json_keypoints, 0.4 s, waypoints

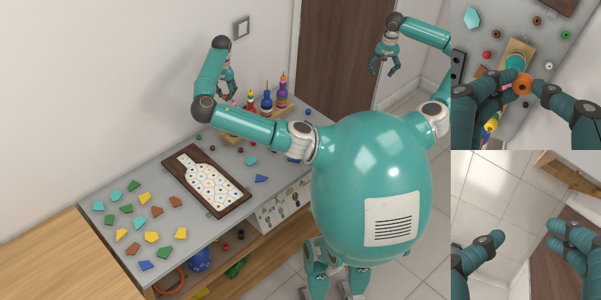R 477 -242 252, 0 0 -100, 48 88 0, 45, tips 0 -32 145, 12 30 146, -12 31 146. L 466 422 254, 0 1 -100, 60 80 1, 12, tips 0 14 145, 12 -16 146, -12 -14 146. Base. Camera -985 605 1434, 69 -8 -71, -16 -99 -4
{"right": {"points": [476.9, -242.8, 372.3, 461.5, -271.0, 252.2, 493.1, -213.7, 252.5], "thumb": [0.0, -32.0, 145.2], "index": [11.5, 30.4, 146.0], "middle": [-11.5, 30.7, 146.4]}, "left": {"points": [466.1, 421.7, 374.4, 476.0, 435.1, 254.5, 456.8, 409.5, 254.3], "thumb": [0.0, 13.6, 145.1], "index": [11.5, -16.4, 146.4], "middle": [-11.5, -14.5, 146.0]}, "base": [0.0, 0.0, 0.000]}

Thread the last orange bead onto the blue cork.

{"right": {"points": [476.8, -242.9, 372.6, 461.4, -271.1, 252.4, 493.1, -213.5, 252.8], "thumb": [0.0, -32.2, 145.2], "index": [11.5, 30.5, 145.9], "middle": [-11.5, 30.3, 146.3]}, "left": {"points": [513.7, 335.4, 386.1, 518.8, 344.0, 266.1, 509.1, 326.3, 266.1], "thumb": [0.0, 1.6, 140.1], "index": [11.5, -5.8, 142.6], "middle": [-11.5, -5.9, 142.5]}, "base": [-0.1, 0.0, 0.000]}
